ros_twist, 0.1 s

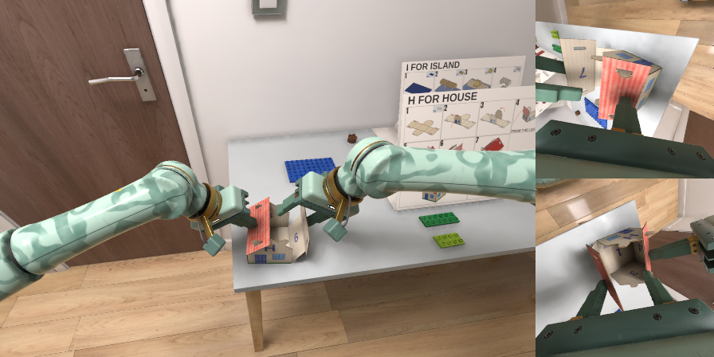R 486 -121 116, 29 45 -84, 13 86 50, 64. L 500 -23 89, 17 -60 -78, 12 80 -59, 0. Base. Head -9 44. Camera 180 -12 537, 71 -11 -70, -15 -99 0

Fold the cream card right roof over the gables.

right_twist: {linear: {x: 0.010, y: 0.081, z: 0.012}, angular: {x: 0.19, y: -0.10, z: -0.04}}
right_gripper: {position: 0.050}
left_twist: {linear: {x: 0.000, y: 0.000, z: 0.000}, angular: {x: 0.00, y: 0.00, z: 0.00}}
left_gripper: {position: 0.000}
cmd_vel: {linear: {x: 0.000, y: 0.000}, angular: {z: 0.00}}
head: {pan: 0.00, tilt: 0.00}
